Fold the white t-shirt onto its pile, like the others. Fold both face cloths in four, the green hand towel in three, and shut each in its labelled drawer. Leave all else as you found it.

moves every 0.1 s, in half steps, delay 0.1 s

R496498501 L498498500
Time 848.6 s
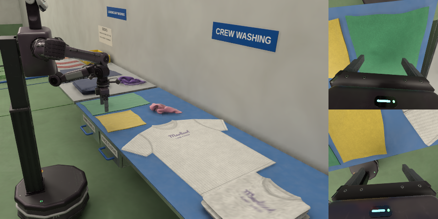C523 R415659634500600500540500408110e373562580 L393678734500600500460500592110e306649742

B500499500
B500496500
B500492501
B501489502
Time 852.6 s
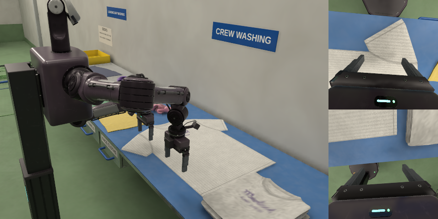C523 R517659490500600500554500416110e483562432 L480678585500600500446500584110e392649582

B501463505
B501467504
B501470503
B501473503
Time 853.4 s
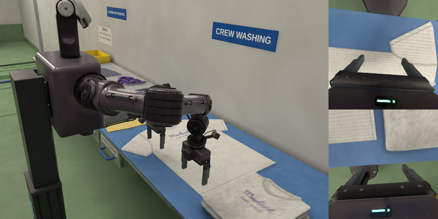C523 R534659471500600500556500417110e502562411 L494678565500600500444500583110e407649558

B500490501
B500494501
hold
hold
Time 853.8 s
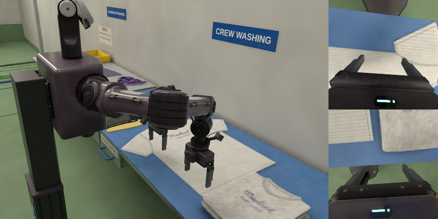C523 R536659469500600500556500417110e504562408 L496678563500600500444500583110e409649556

hold
L500498500
L510494500503504495500
L525490504510510490500
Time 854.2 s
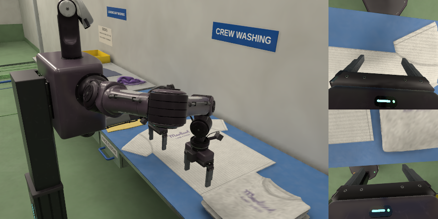C523 R535659469500600500556500417110e504562408 L496678563500600500444500583110e409649556

L540484507516516485500
L554476509519522478500
L568468508524528473500
L582464502527534471500
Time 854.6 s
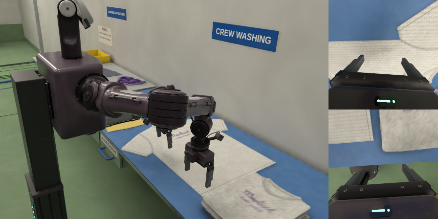C523 R535659469500600500556500417110e504562408 L507674564515598512456495590110e412648561

L588458495531540466500
L591456486533548466500
L588458480535554467500
L583464473535558469500e537458569
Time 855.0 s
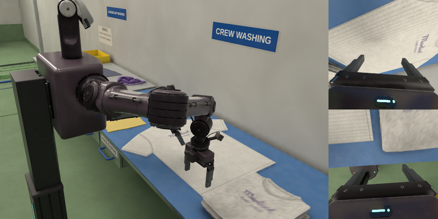C523 R536659469500600500556500417110e504562408 L530664562548584526490476597110e421641576

L570476469534564474500e535448573
L554492470533566482500e531442574
L535512482531566490500e529434572
L514530500529564501500e523428571
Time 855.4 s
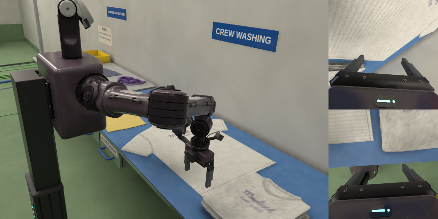C523 R535659469500600500556500417110e504562408 L542662556568571518525454585110e427632588

L492548524528560511500e516422568
L473558552526554520500e511416565
L451560582521546529500e505414562
L434556611518536535500e500412555
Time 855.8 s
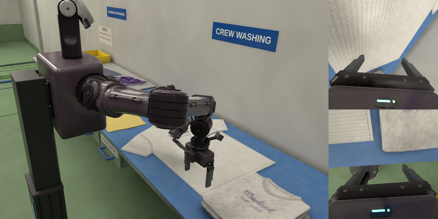C523 R536659469500600500556500417110e504562408 L540673563566575504562444555110e430615604

L420546632513526540500e492412548
L407532642509516541500e489416541
L398514646507506541500e486422533
L393498643503498540500e481424528
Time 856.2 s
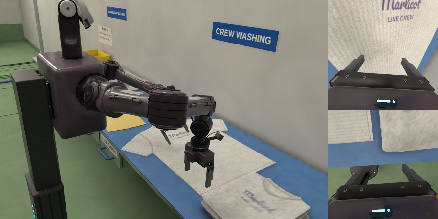C523 R535659469500600500556500417110e504563408 L519683597537593503586464537110e426592618

L393484633498492537500e480432522
L395474618498486533500e483442517
L404468600497484529500e484448511
Re506492509 L413468580496484523500e483458509
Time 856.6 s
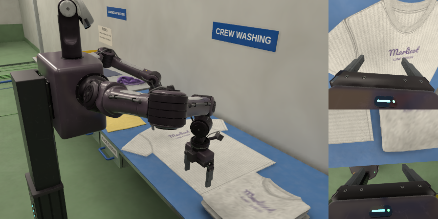C523 R535659469500600500556500417110e504563408 L500679622515599504589485544110e422580622

L426468564495484519500e485466507
L439474547495486515500e489476504
L457480532496490511500e496484501
L473486519497494507500e498488500
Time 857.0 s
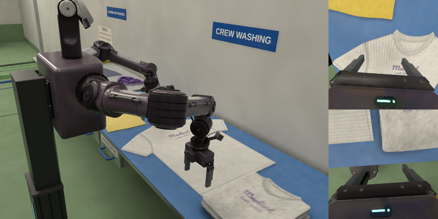C523 R535659469500600500556500417110e504563408 L485673635502600501584498554110e417572624

L487492508
hold
hold
hold
hold
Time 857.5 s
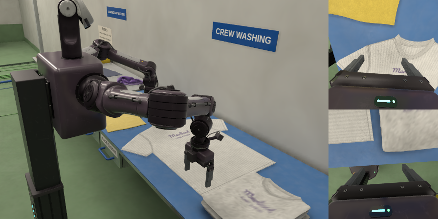C523 R535659469500600500556500417110e504563408 L483671637500600500583500555110e416570624

hold
L496498499
hold
L498498498
L498498498
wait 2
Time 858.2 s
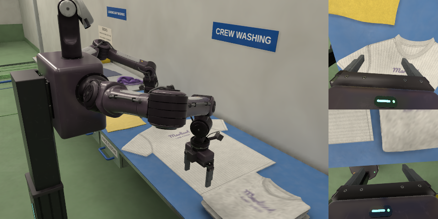C523 R535659469500600500556500417110e504563408 L482671636500600500583500555110e416570624

R497498496
R499498496
R501498494
R503500491502500500500e498498498
R506500489e495498493
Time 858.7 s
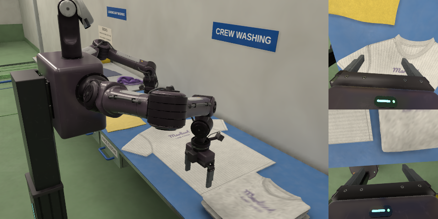C523 R536659468500600500556500417110e503563408 L482671636500600500583500555110e415570624

R508500486504500499500e495502495
R507502484e495504493
R507504484504500499500e492508491
R508508486504500499500e492510489
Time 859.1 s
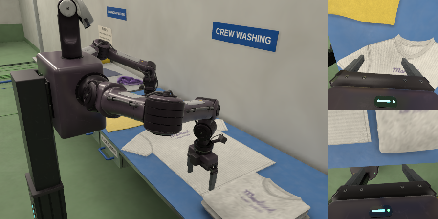C523 R538660466500600503556502417110e501565405 L482671636500600500583500555110e415570624

R508508486506500499500e493512493
R506510487506498501500e492516491
R506510491506496501500e495526493
R503516493506494501500e494534491
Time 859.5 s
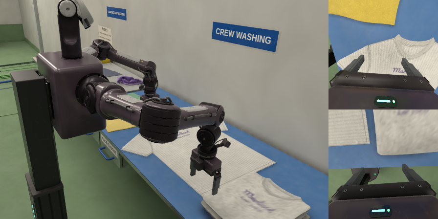C523 R541662464499600508557507418110e499569403 L482671636500600500583500555110e415570624

R502518498508492501500e495534495
R501518504508490501500e499540496
R500522512508488501500
R502524520508488501500e507552505
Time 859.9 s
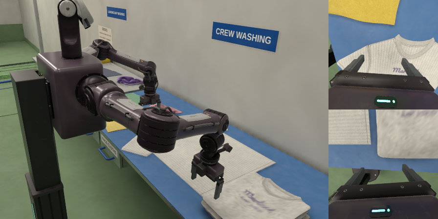C523 R543667465497599514564513424110e498577402 L482671636500600500583500555110e415570624

R501524526508484501500e510550510
R502520534510480500500e515544516
R501522538508480501500e518544521
R502520544508476499500e523544528
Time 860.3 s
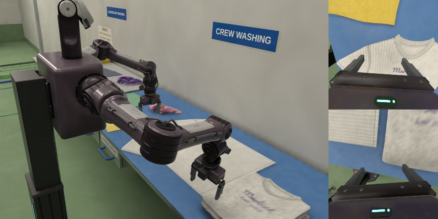C523 R544673471494598520572518433110e500583403 L482671636500600500583500555110e415570624

R497520551508472499500e526536532
R492522560508470501500e531532539
R491522567508466501500e537526546
R491518567508464501500e537522550
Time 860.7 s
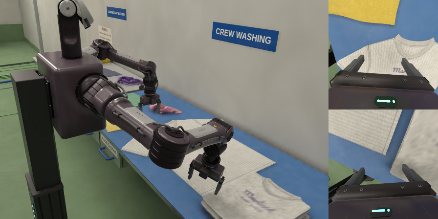C523 R543679485488596525587522455110e507592412 L482671636500600500583500555110e415570624

R493512564508462499500e538512552
R496508560505462495500e538506556
R502506555503462493500e536498557
R508500547501462492500e537492560
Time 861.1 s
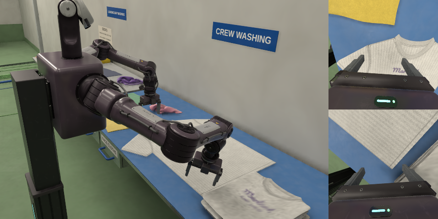C523 R543681497484596524596521480110e513593420 L482671636500600500583500555110e415570624

R514496542498462490500e535484561
R513496538498462490500e534480563
R514494534498462490500e529472560
R517490527496464491500e525468559
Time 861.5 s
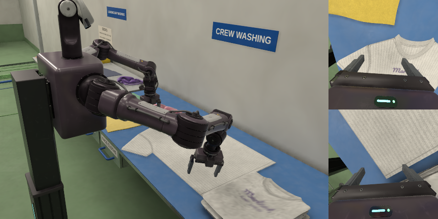C523 R547681507483597519598515510110e521590433 L483671637500600500583500555110e415570624

R524486520494466489500e523468559
R529482513494468489500e518462554
R534478508494472489500e515464550
R535476504494476487500e512466543
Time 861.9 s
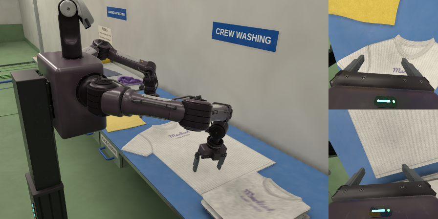C523 R554677511488599510593507537110e526580446 L482671637500600500583500555110e415570624

R533476500492478487500e507466541
R532476498492482489500e505470540
R530476497494484491500e503472530
R528478495494488491500e502478524
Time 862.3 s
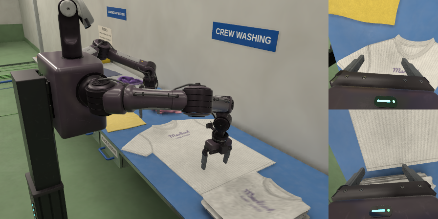C523 R562672511496600503586502550110e527572452 L482671637500600500583500555110e415570624

R522480496495490493500e501482526
R515486495497492494500e500486524
R510488498e500494514
R504494499500498498500
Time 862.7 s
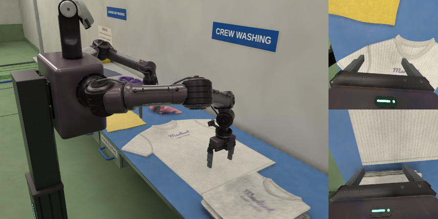C523 R566669511499600500583500555110e527569454 L482671637500600500583500555110e415571624

hold
hold
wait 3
R495496497
hold
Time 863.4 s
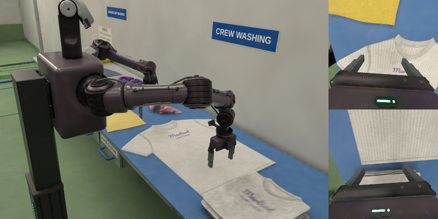C523 R566669511500600500583500556110e527569454 L482671637500600500583500555110e415570624

hold
hold
R498510498500502500460 L498508500500500500460
R496524499500500500460 L498520500500500500460
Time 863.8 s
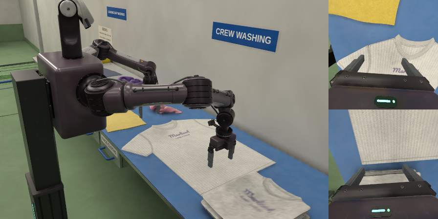C523 R566669511500600500583500555110e527569454 L482672637500600500583500555110e415571624

R498536498500500500460 L498532500500500500460
R498542498 L498540500500500500460
R498546498 L500542500502500500460
R498546498500500498460 L498540500502500500469
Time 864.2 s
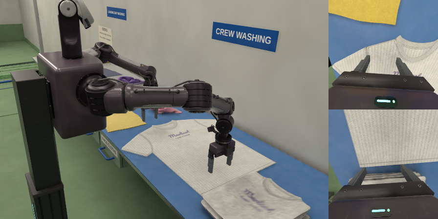C523 R566678511500600500583500555093e527572456 L483679637500600500583500555070e417574624

R498546498500500498460 L498540502
R498544498500500500474 L498542500
R498544498 L500542500
R498544498 L498540502
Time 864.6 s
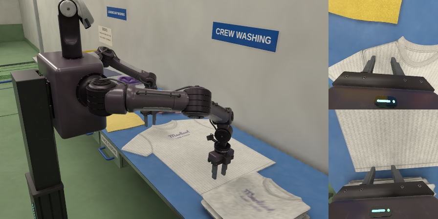C523 R566690511500600500583500555045e527580460 L483690638500600500583500555045e421581622

R498536498 L498530500
R498522498 L498520500
R498508498
L498500498
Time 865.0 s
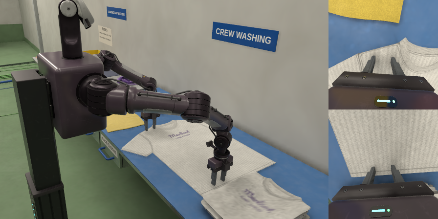C523 R566695510500600500583500555045e527583461 L483695638500600500583500555045e422584621

L498498498
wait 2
R498502498 L498500498
R498504498 L498502498
R496504499 L498502498
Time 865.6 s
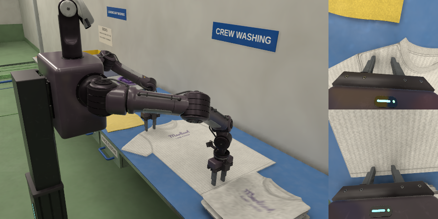C523 R566696510500600500583500555045e527584462 L483696638500600500583500555045e422585621

R498504498 L498502498
R498504498 L496504499
R498504498 L496504499
R498504498 L498504498
